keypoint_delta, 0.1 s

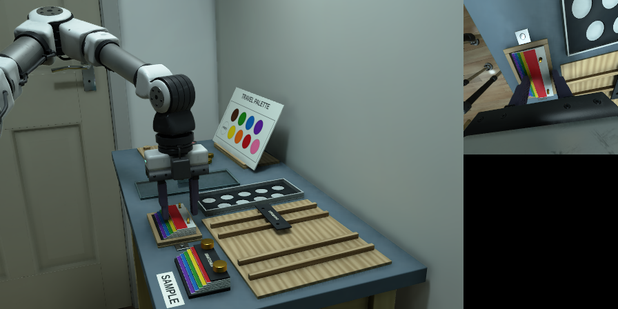R -109 370 786, 0 100 -3, 95 1 32, 45. Base. Camera 407, -1 31 95, 100 2 0

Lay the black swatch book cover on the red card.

R500499500495500498505500502
